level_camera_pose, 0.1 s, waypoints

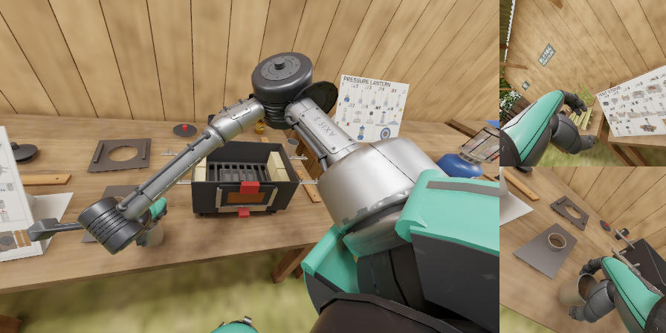R -185 459 234, 2 100 0, -21 0 98, 63, tips 14 8 125, 24 85 125, 6 86 125, -10 41 57, -22 41 52. L -574 107 -106, -31 88 36, 59 47 -65, 47, tips 15 -16 124, 24 -77 125, 6 -77 126, -10 -40 66, -22 -39 59. Base. Head -43 32. Camera 532, 12 66 74, 99 -17 0
R454615308502600500479500598063t500500500i500500500m500500500r500500500l500500500 L356527223469588536559547435047t500500500i500500500m500500500r500500500l500500500 B500500500 E500500

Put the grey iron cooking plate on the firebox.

R454615309501600500478500598068t500496500i500502500m501502500r500500505l501498505 L357527223470588536559547434047t500501500i500499500m500499500l500500499 E505500
